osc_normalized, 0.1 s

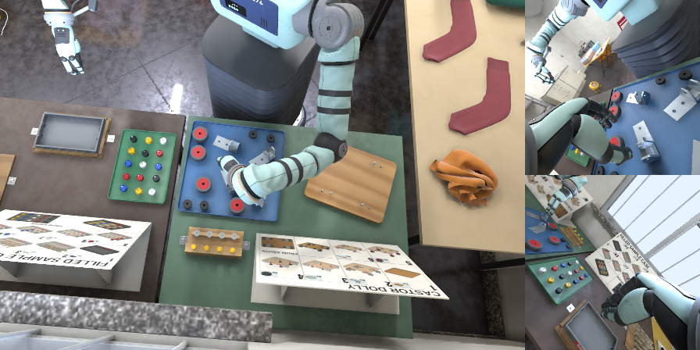R 470 -300 219, 14 10 -98, 81 57 17, 0, tips 12 34 104, 18 42 105, 4 41 105. L 467 179 119, 0 0 -100, 35 94 0, 43, tips 13 -12 105, 18 -67 105, 4 -67 105. Base. Camera 731 373 1065, -31 -12 -94, -52 85 6

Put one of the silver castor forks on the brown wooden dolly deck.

[0.000, 0.000, 0.000, 0.000, 0.000, 0.000, 1.00, 0.000, 0.000, 0.000, 0.000, 0.000, 0.000, 0.000, 0.000, 0.000, 0.004, 0.013, -0.055, 0.001, -0.002, -0.117, -0.09, 0.000, 0.000, 0.000, 0.000, 0.000, 0.000, 0.000, 0.000, 0.000, 0.000, 0.000, 0.000]
